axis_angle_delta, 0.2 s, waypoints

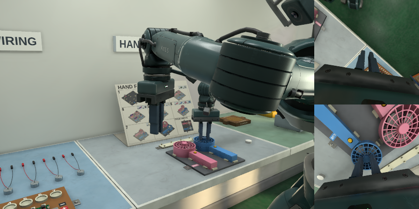R 385 -148 60, 1 0 -100, 86 51 1, 20. L 380 328 233, 1 0 -100, 0 100 0, 12. Base. Camera 119 847 417, 44 -88 -21, -89 -45 1

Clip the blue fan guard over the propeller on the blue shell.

right position: 0.0 0.0 -1.8; rotation: -0.38 -0.30 -0.87 0.4; gripper: 1.5
left position: 0.0 -0.1 -0.1
base: 0.1 0.0 0.0
